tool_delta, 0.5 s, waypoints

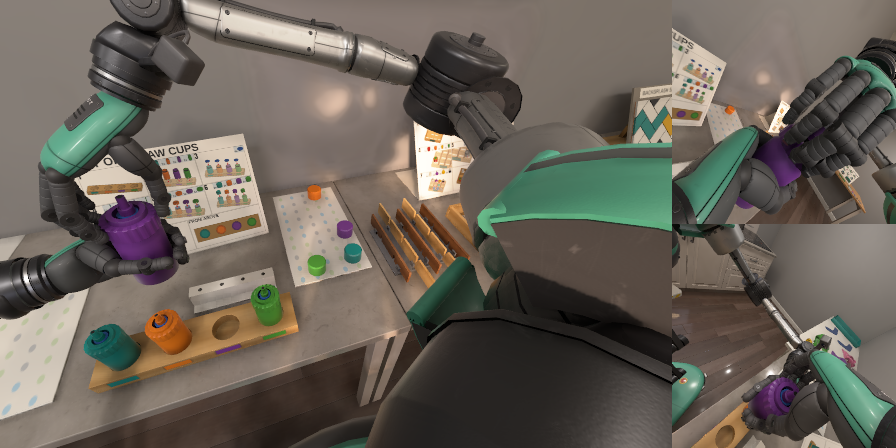R -244 221 241, -2 100 -3, -75 -3 -67, 52, tips 15 13 125, 21 79 125, 4 81 126, -12 75 121, -28 77 109. L -216 278 242, 99 6 -12, -12 -2 -99, 13, tips 15 -26 123, 21 -60 124, 4 -49 123, -12 -54 120, -28 -69 109. Base. Head -44 42. Camera 613, 1 68 73, 100 -1 0

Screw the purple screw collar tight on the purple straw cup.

R499508500499500616484t501505500i500499500m500497500r500500500l500500500 L500489497537501498487t502473492i499512497m500503498r500504499l501501500 B500500500 E501500
